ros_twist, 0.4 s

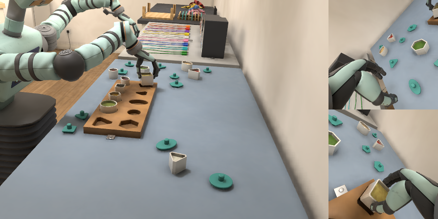R 639 33 65, 0 0 -100, 95 31 0, 42, tips 12 12 105, 17 66 105, 4 66 105. L 504 378 141, 0 0 -100, -100 0 0, 49, tips 13 -9 104, 18 -70 105, 4 -70 105. Base. Camera 771 -1134 463, -4 91 -42, 100 7 5

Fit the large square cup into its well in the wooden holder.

right_twist: {linear: {x: 0.000, y: -0.003, z: 0.000}, angular: {x: 0.00, y: 0.00, z: 0.00}}
right_gripper: {position: 0.027}
right_thumb: {thumb_x: 0.000, thumb_y: 0.000, thumb_z: 0.000}
right_index: {index_x: 0.000, index_y: 0.000, index_z: 0.000}
right_middle: {middle_x: 0.000, middle_y: 0.000, middle_z: 0.000}
left_twist: {linear: {x: 0.000, y: 0.001, z: 0.000}, angular: {x: 0.00, y: 0.00, z: 0.00}}
left_gripper: {position: 0.049}
left_thumb: {thumb_x: 0.000, thumb_y: 0.000, thumb_z: 0.000}
left_index: {index_x: 0.000, index_y: 0.000, index_z: 0.000}
left_middle: {middle_x: 0.000, middle_y: 0.000, middle_z: 0.000}
cmd_vel: {linear: {x: 0.000, y: 0.000}, angular: {z: 0.000}}
